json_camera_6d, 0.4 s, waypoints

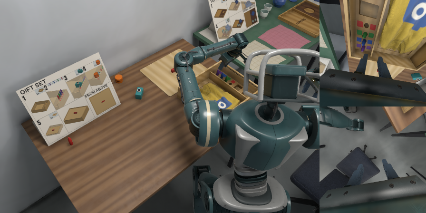R 709 -54 1353, 0 64 77, -25 -74 62, 55. L 338 -215 1518, -19 44 88, -77 49 -41, 29. Base. Camera 1172, 1 -64 -76
{"right": {"position": [0.709, -0.054, 1.353], "rotation": [-0.969, 0.189, -0.160, -0.248, -0.744, 0.621], "gripper": 0.055}, "left": {"position": [0.338, -0.215, 1.518], "rotation": [0.611, 0.753, -0.245, -0.769, 0.490, -0.410], "gripper": 0.029}, "base": [0.000, 0.000, 0.000]}

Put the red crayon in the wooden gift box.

{"right": {"position": [0.709, -0.054, 1.353], "rotation": [-0.969, 0.189, -0.159, -0.248, -0.744, 0.621], "gripper": 0.055}, "left": {"position": [0.203, -0.168, 1.476], "rotation": [0.680, 0.700, -0.216, -0.704, 0.543, -0.458], "gripper": 0.032}, "base": [0.000, 0.000, 0.000]}
